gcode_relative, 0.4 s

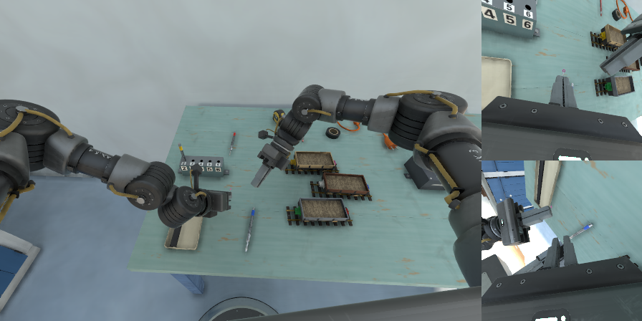R 479 -96 952, -46 59 -67, 41 -53 -74, 9. L 466 -3 917, 51 -51 -70, -39 -86 33, 1. Base. Head -6 50. Camera 127 -9 1484, 64 -7 -76, -11 -99 0

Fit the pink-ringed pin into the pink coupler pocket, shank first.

T1 G91 G1 X0.0 Y0.0 Z0.0 A0.0 B0.0 C0.0 S9.4
T2 G91 G1 X-7.6 Y-21.0 Z5.7 A1.0 B-12.5 C-10.9 S0.0
